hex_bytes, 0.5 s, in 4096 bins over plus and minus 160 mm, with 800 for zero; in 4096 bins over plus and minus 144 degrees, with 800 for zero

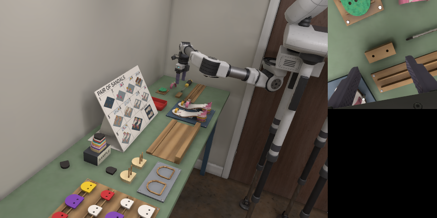R 180 652 1643, 0 100 -1, 53 1 85, 72. Base. Camera 761, 5 47 88, 99 -11 0

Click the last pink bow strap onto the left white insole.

BD4B6F8F58027FC84A596800800800
